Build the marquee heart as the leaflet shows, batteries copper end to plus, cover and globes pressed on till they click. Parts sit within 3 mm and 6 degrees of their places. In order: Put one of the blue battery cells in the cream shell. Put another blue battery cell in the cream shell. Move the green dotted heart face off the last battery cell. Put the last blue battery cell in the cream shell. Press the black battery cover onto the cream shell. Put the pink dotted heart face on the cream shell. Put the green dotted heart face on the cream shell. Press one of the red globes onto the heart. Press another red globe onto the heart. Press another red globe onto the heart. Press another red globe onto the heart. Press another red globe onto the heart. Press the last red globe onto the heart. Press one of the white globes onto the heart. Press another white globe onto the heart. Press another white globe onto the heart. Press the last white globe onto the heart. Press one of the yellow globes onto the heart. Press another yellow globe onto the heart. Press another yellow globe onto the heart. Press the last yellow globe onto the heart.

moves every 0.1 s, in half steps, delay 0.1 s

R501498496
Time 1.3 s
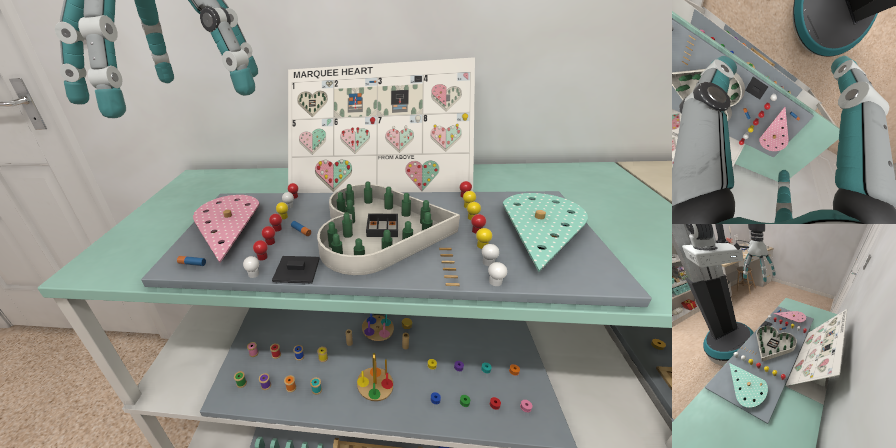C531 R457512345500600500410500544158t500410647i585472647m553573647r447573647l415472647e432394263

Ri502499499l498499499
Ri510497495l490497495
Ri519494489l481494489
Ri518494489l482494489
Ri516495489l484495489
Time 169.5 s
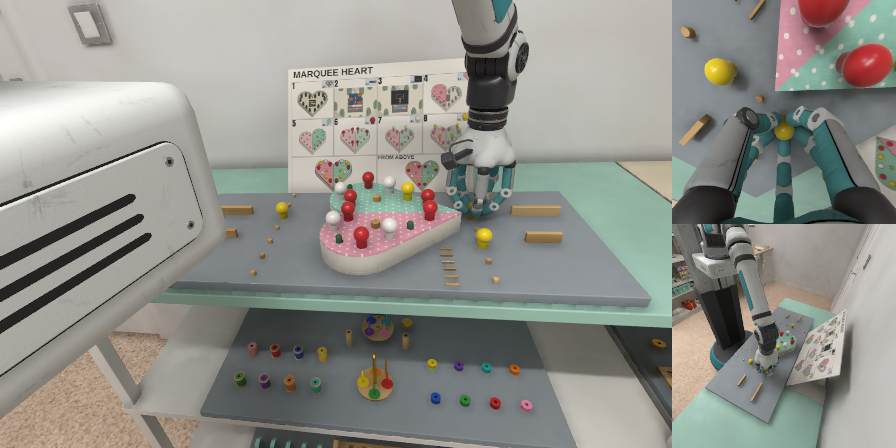C531 R557583397500600500524500597022t500482647i518494647m512516647r489515647l482494647e506452340

Rt500527480i465512470m478470470r521470471l536511469
Rt500527481r521471472l536511470
Ri466511471m479470471r521471472
Ri466511472
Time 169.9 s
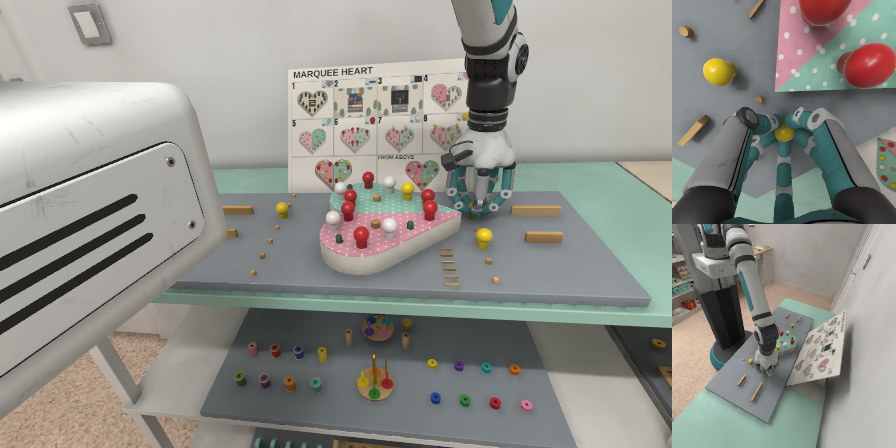C531 R557583397500600500524500597018t500484645i515495645m510515645r490514645l484496646e506453340

hold
hold
R498468498
R495436495500502500500
R482412487500508500500
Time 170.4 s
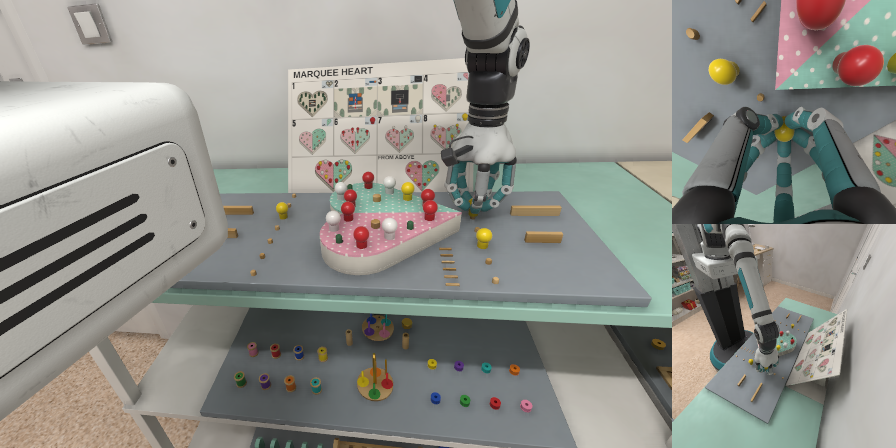C531 R557581397500600500524500597018t500484645i515495645m510515645r490514645l484496646e506451340

R462408475500514500500
R438422463500520500500
R420448449500528500500
R409474443500532502500
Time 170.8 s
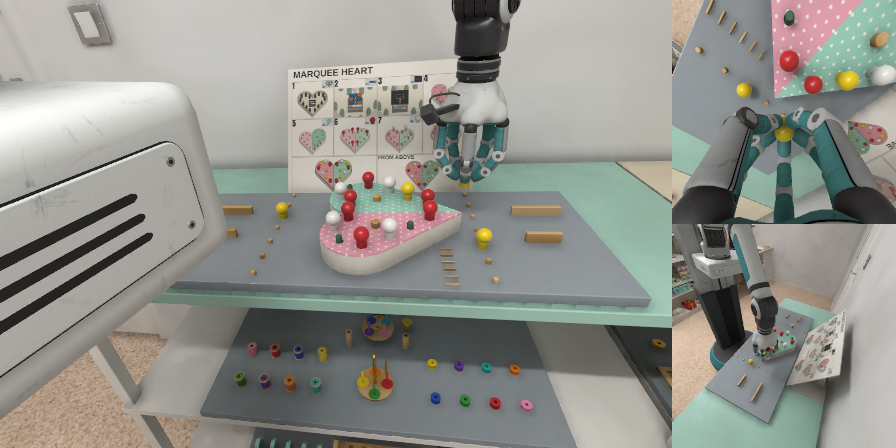C531 R550563392500600500534499594018t500484645i515495645m510515645r490514645l484496646e499432334

R406492441498534502500l536509471
R413508446498532502500
R427516454500526500500
R453520469500516500500
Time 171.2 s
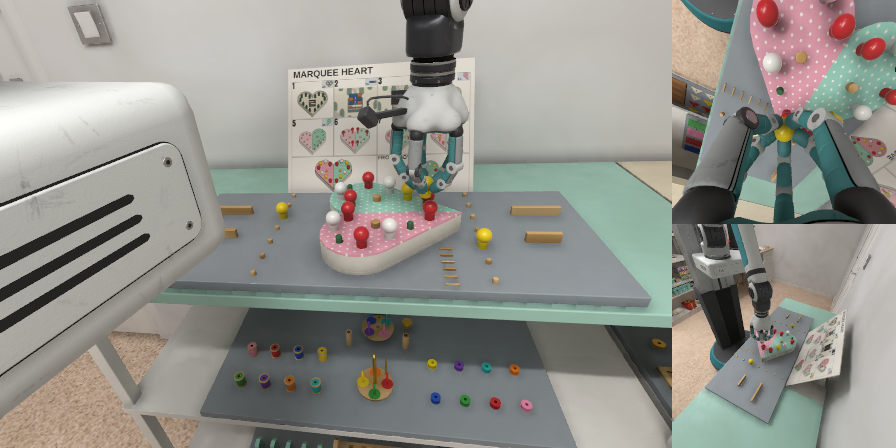C531 R528562379500600500557500582018t500484645i515495645m510514645r490514645l484495646e490419329

R480522485498508502500
R495514495
R500504498
hold
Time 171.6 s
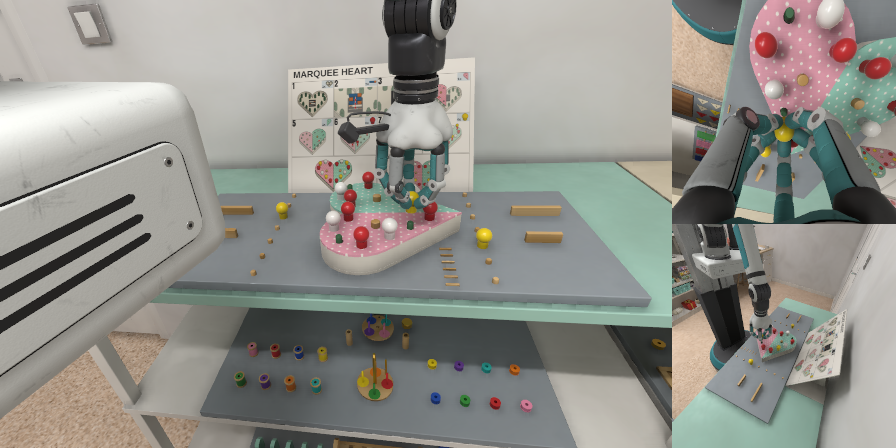C531 R524565376500600500562501579018t500484645i515495645m510514645r490514645l484495646e489419330

hold
R500516498
R500534498
R500540498
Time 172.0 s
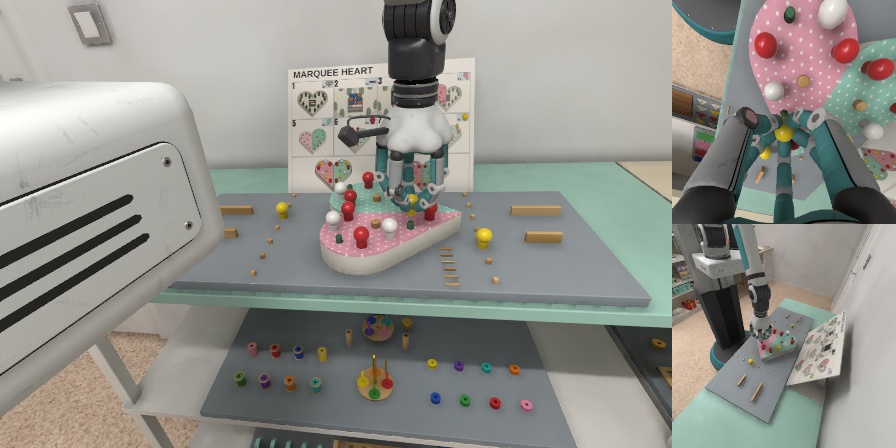C531 R524568376499600500562501579018t500484645i515495645m510514645r490514645l484495646e489420330

R500534498
R500528498
R499524496
R500524498500500498500i466512471l535511470
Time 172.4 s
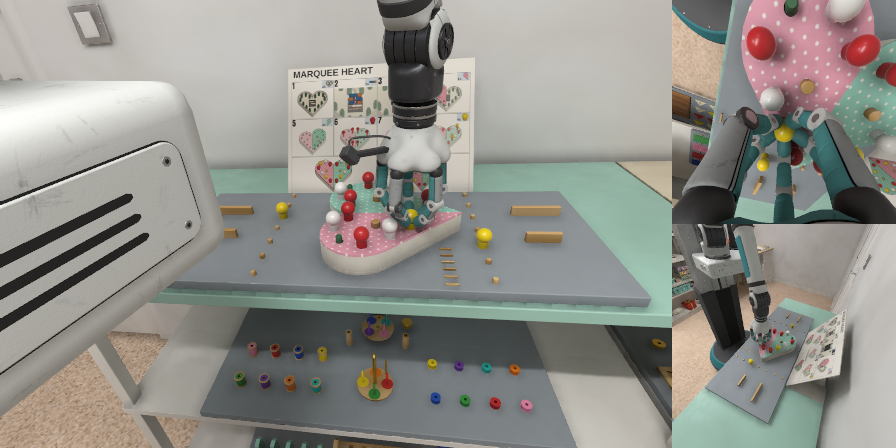C531 R524574376500600500562501579017t500484645i515495645m510514645r490514645l484495646e492424333

R500522498
R500510498
R500500498
R500492498
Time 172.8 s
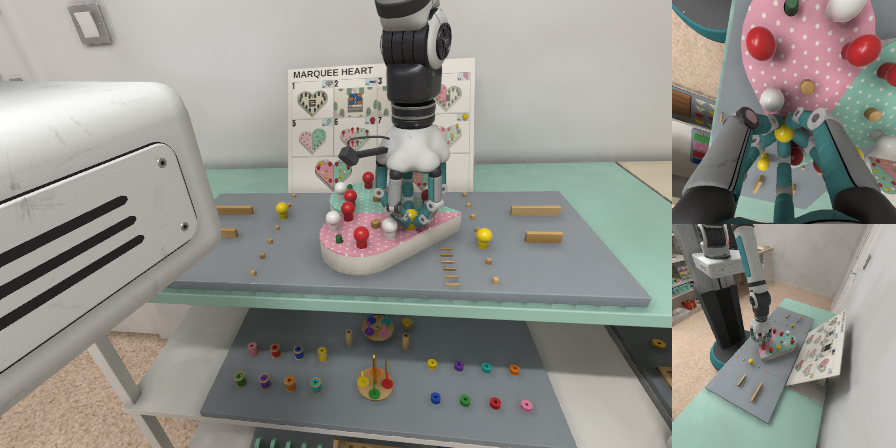C531 R524574376500600499562500579017t500484645i515495645m510514645r490514645l484496645e491424334

R502488498
R502488498
hold
R499492496
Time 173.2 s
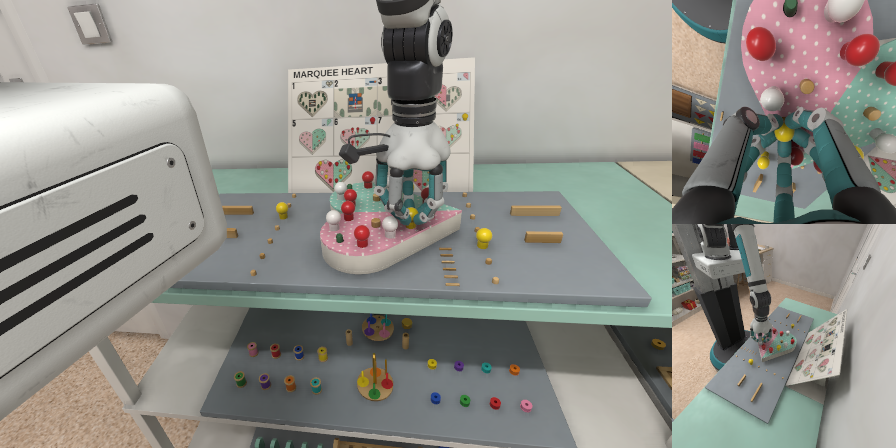C531 R524573376500600499562500579018t500484645i515495645m510514645r490514645l484496645e491424333

hold
hold
hold
R500500498t500522485i470510476m481473476r518474477l531509476
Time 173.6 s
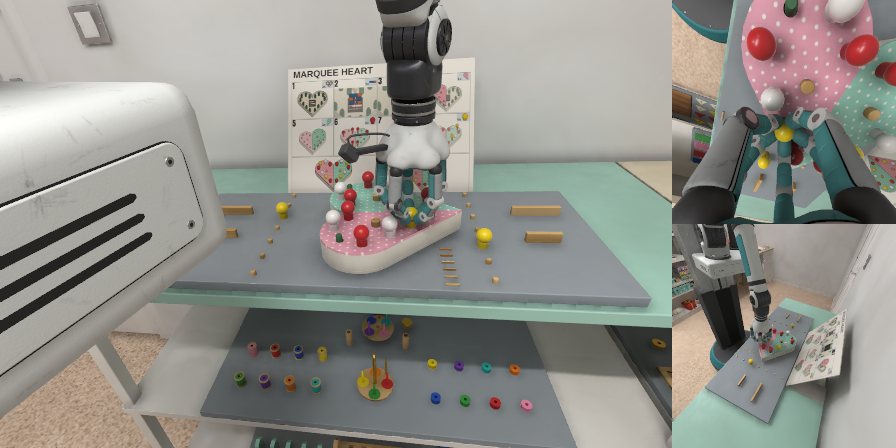C531 R524573376500600499562500579018t500484645i516495645m510515645r490514645l484496645e491423333

R500504498t500510495i486505492m491488492r508488492l514504492
Rt500499500i500500501m500500501r501500500l501500500
Ri501500500m500501500r500501500l500500499
Rt500500499m500500499l500500499
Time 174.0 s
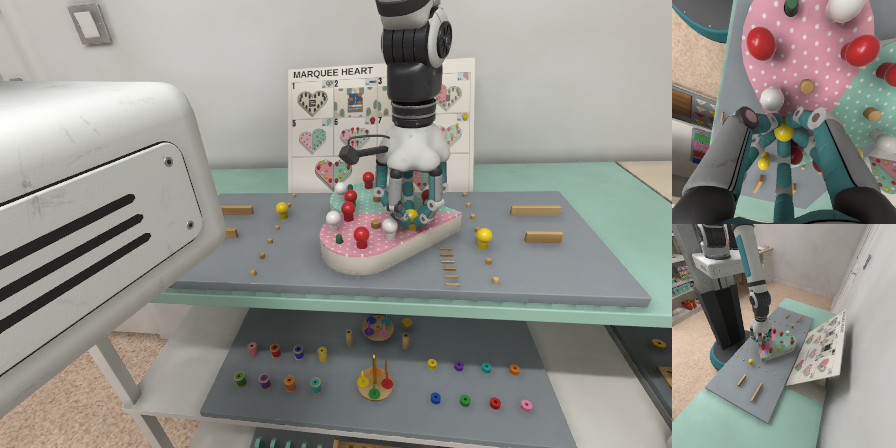C531 R524573376500600499562500579020t500483646i516494646m510515646r489515645l483495646e491424333

Rt500500499i500500499m500500499r500500499l500500499
Rt500499499i501500499m501501499r500501499l499500499
Rt500498499i502500499m502502499r499502499l499500499
R502494498t500499499
R506472497t500498500i502500500m501502500r499503500l498500500
R516450496m500500501r499502500l499500500
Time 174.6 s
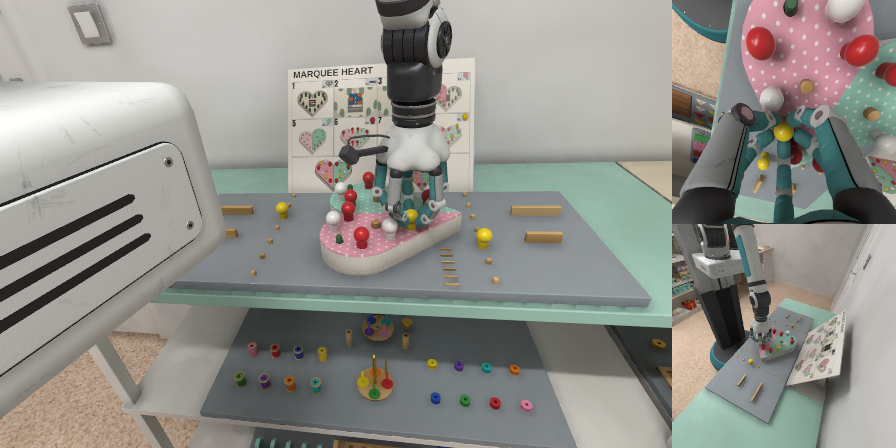C531 R524573376500600499562500579025t500480645i519494645m512517645r488516645l480495645e491424333

R550454495t500498501i502499501m500501501r499501501l498499501
R588472491t500498501i503499501m501501501l498499501
R610494490t500497501r499501501l498498501
R608510490r499501501
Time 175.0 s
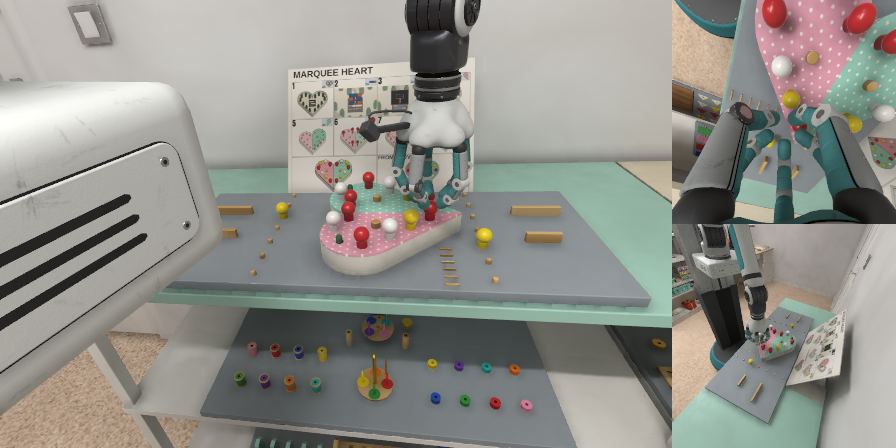C531 R534565375500600500562500579029t500478646i521493646m513518646r487519645l479494646e494421328

R584532492502500500500m501501501
R558548495i501500501
R530546496l499500500
R510532499
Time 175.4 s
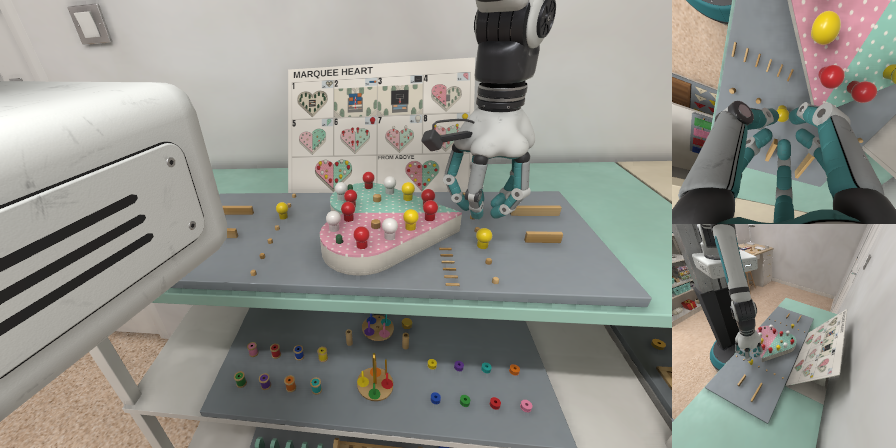C531 R553571374500600500562500579032t500476646i522493646m514520647r486520646l478493646e504431328

R500516498
hold
hold
hold
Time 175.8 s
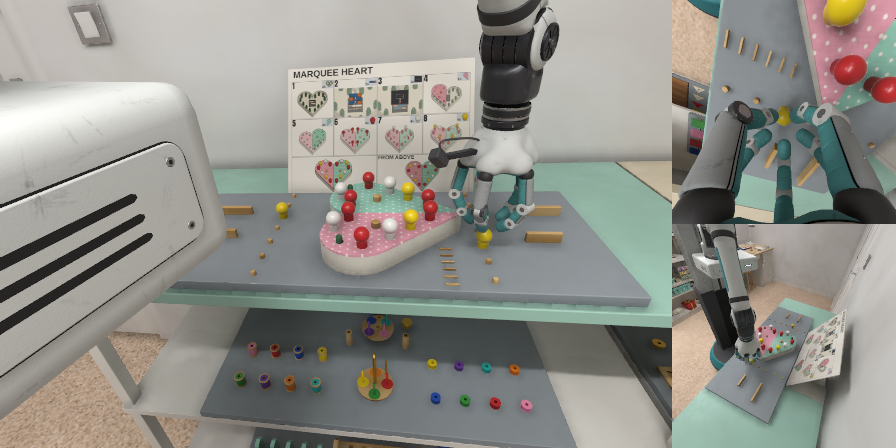C531 R554576374500600500562500579032t500476646i523493647m514520647r486520646l477493646e506435329

R498516498
R498532498
R498532498
R500520500t500501501i498501500m499498500r500499501l501500501
